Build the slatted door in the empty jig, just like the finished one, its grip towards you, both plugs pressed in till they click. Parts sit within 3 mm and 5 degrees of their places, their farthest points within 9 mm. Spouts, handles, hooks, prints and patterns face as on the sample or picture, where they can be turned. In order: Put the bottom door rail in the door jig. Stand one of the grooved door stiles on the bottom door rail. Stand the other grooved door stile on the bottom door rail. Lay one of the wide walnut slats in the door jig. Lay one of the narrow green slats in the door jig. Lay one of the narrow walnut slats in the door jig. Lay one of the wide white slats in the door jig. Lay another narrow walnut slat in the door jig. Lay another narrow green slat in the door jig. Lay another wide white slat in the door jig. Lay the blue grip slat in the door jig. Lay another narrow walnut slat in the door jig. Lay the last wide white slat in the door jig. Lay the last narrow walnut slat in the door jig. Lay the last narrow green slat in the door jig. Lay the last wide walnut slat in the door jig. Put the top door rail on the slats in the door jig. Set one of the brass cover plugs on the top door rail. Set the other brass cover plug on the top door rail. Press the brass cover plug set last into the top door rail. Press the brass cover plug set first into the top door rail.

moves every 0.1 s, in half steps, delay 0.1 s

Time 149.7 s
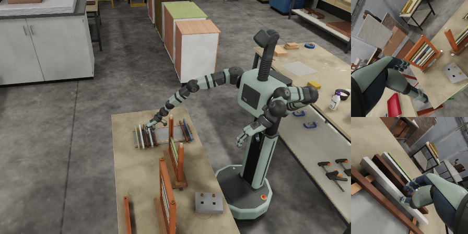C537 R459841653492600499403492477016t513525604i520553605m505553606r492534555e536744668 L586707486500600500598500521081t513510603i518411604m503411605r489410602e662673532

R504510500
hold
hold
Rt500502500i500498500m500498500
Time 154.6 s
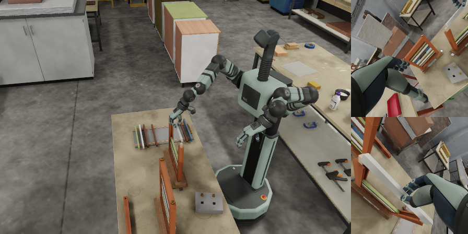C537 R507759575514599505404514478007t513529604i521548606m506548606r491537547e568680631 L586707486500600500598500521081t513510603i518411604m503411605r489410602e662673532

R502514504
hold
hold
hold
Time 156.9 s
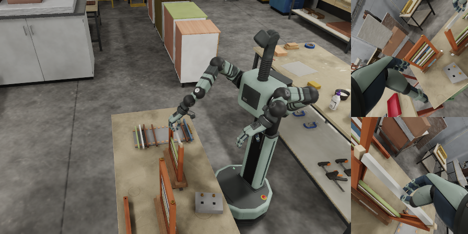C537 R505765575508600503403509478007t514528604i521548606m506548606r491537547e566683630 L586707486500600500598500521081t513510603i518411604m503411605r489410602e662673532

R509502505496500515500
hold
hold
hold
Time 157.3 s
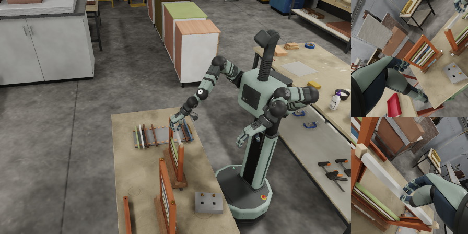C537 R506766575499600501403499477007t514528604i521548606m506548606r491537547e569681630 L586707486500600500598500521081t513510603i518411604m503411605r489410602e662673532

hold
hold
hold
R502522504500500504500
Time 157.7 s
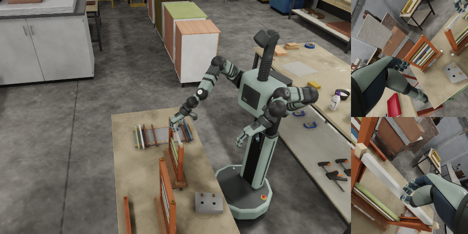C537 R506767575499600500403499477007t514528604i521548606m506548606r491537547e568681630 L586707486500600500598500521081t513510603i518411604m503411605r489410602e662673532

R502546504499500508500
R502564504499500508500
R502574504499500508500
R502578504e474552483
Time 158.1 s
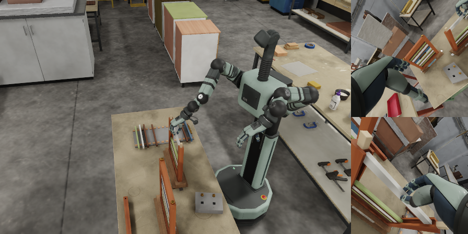C537 R506775575495600500403495477007t514528605i521548606m506548606r491537547e567685627 L586707486500600500598500521081t513510603i518411604m503411605r489410602e662673532

R501578506e463558493
R501578506e469560490
R500572504e473560491
R502556504e475554495
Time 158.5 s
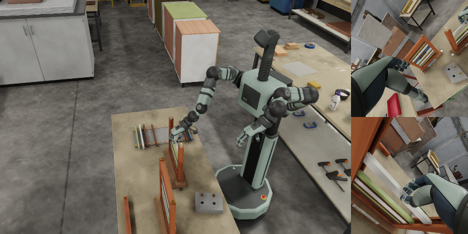C537 R506793576493600500403493477007t514528605i521548606m506548606r491537547e561697624 L586707486500600500598500521081t513510603i518411604m503411605r489410602e662673532

R502540504e484540498
R500520504
Rt501514495m499494497
hold
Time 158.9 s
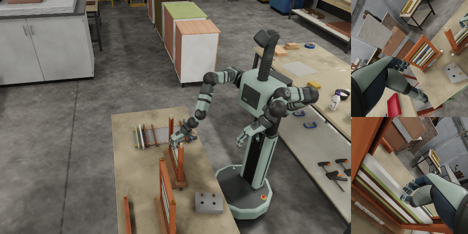C537 R506803576493600500403493477007t514528605i521548606m506548606r491537547e558705624 L586707486500600500598500521081t513510603i518411604m503411605r489410602e662673532

hold
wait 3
Rt501507498i499497499m500497499
R502496502t501500500i500499500m500499500
R500494502t500499500i500501500m500501500
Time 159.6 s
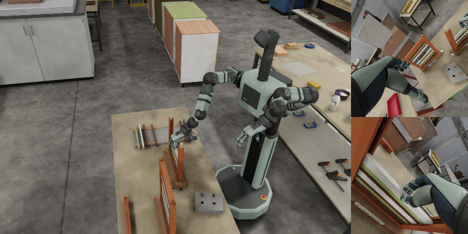C537 R507803576493600499403493477007t513528604i521548606m505549606r491537547e558705624 L586707486500600500598500521081t513510603i518411604m503411605r489410602e662673532

R500490504
R503476506t500500499i500501500m500501500
R505464511t500499500i500502500m500502500
R512470531500498498500t500497500i500505500m500504500r500499501
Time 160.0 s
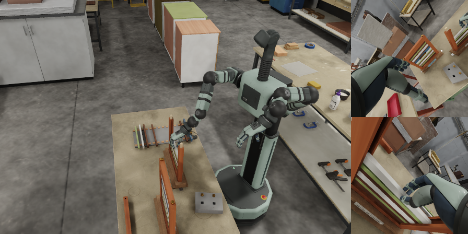C537 R507800576493600500403493476010t513527605i521550606m505550606r491537547e558703624 L586707486500600500598500521081t513510603i518411604m503411605r489410602e662673532

R521486554500496496500t499498500r500499504
R527500575500496496500i499503499
R531508591500494496500i499500499m500501499r501499504
R534514595499494494500r501499504
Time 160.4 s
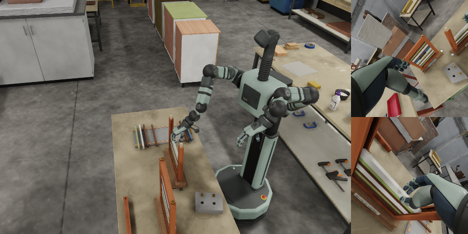C537 R510797586495600499403495474016t513525604i521554606m505554606r491535550e556694631 L586707486500600500598500521081t513510603i518411604m503411605r489410602e662673532

R532520595501496496500r500499504
R528526595502496498500r500499504
R528532593500496498500
R528536593500496500500
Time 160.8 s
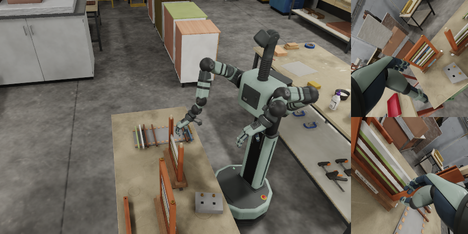C537 R517801607498600500404498471016t513525604i520554605m505554605r491534554e552689641 L586707486500600500598500521081t513510603i518411604m503411605r489410602e662673532

R526538596500496500500
R524538596500496500500
R524538594
R526540596
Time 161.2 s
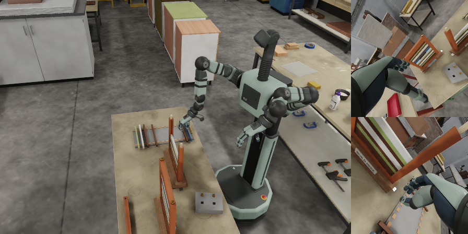C537 R522809628498600499405498468016t513525604i520554605m505554605r492534556e545693652 L586707486500600500598500521081t513510603i518411604m503411605r489410602e662673532

R524540596e467540579
R524542594502502500500e472546580
R524542594502506500500
R522544592500508500500
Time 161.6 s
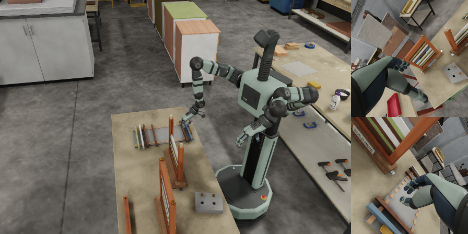C537 R527817648498600500405498469016t513525604i520554605m505554605r492534556e538701668 L586707486500600500598500521081t513510603i518411604m503411605r489410602e662673532

R519546586500510500500
R517548568500508500500
R514552551500506502500
R508548529
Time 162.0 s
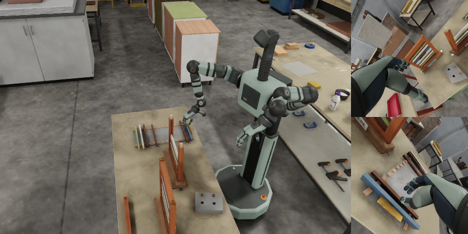C537 R531826665499600500403499475016t513525604i520554605m505554605r492534556e534715680 L586707487500600500598500521081t513510603i518411604m503411605r489410602e662673532

R503536510498502500500
R504518501
hold
R502498500
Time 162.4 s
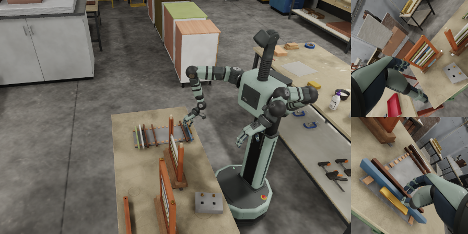C537 R532836670498600500403498477016t513525604i520554605m505554605r492534556e534725682 L586707486500600500598500521081t513510603i518411604m503411605r489410602e662673532

hold
hold
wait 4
R502500500
hold
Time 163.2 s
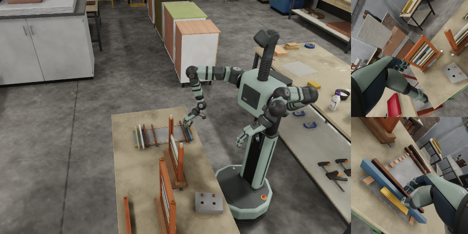C537 R532836670498600500403498477016t513525604i520554605m505554605r492534556e534725682 L586707486500600500598500521081t513510603i518411604m503411605r489410602e662673532

hold
hold
R502508502
R500518502502500500500
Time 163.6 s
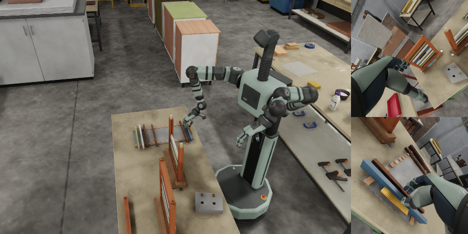C537 R532836670498600499403498477016t513525604i520554605m505554605r492534556e534725682 L586707486500600500598500521081t513510603i518411604m503411605r489410602e662673532

R500524502
R502522502
hold
R502502502
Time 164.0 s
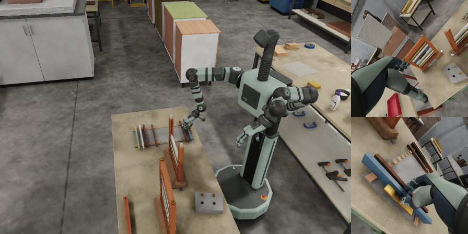C537 R532841670498600500403499477016t513525604i520554605m505554605r492534556e534729681 L586707486500600500598500521081t513510603i518411604m503411605r489410602e662673532

hold
Rt500503500i500498500m500497500
Rt500504500i500496500m500496500
Rt500504500m500496500
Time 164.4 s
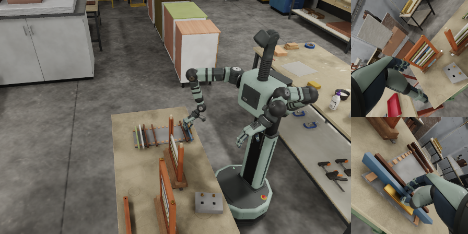C537 R532841670498600500403498477014t513526604i520553605m505553605r492534556e534729681 L586707486500600500598500521081t513510603i518411604m503411605r489410602e662673532

Rt500504500i500496500m500496500
Rt500499500i500496500
Rt500502500i500499500m500499500
Rt501508498i499498499m500498499r500500498
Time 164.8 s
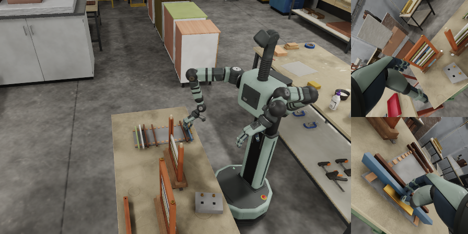C537 R532841670498600500403498477010t513527605i520550605m505550605r492534556e534729681 L586707486500600500598500521081t513510603i518411604m503411605r489410602e662673532

Rt501514496i499497499m500496498
Rt501513495i499495498m499495497r500500497
Rt501513496i499493498m499493497
Rt501512496r500500498
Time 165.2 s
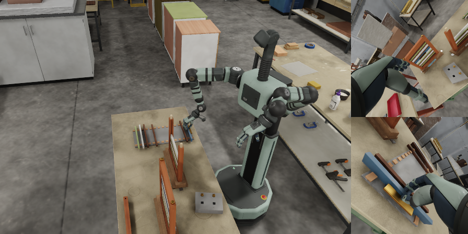C537 R532841670498600500403499477007t513530604i520550605m505550605r492534553e534729681 L586707486500600500598500521081t513510603i518411604m503411605r489410602e662673532

Rr500500498
Rr500500498
R502486500
R502466500r500500498
R500446496500502498500
